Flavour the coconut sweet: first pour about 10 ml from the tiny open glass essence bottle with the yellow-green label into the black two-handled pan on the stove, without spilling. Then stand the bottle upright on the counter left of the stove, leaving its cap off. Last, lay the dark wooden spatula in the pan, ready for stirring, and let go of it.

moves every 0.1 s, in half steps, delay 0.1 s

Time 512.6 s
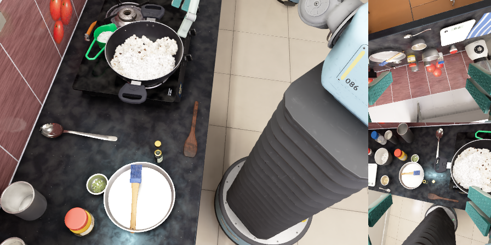C561 R502629389465590475498526596120e543603454 L555694231414550512474479406120e648678264

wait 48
R497524489504496501500
R495550477506490502500
R494570468508484503500
R493584464509482505489
R495592465509482505500e466566480
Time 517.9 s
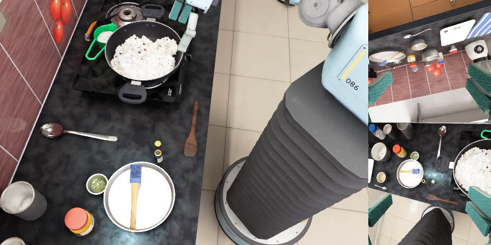C561 R501639385465591476491523597120e538610451 L555694231414550512474479406120e648678264

R499596466507480504479e478558484
R501594473505480504500e492528493
R503598478504480506480e496538494
R506596481503482509500e501554498 Le501500498
R506598481501482511479
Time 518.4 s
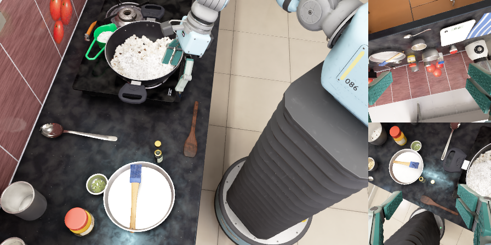C561 R499666376466591475473515595088e533624448 L555694231414550512474479406120e648678264

R508598484499480510500
R511600485498480512480
R515600486498480512500
R518598491498480512492
R516602491499482515500
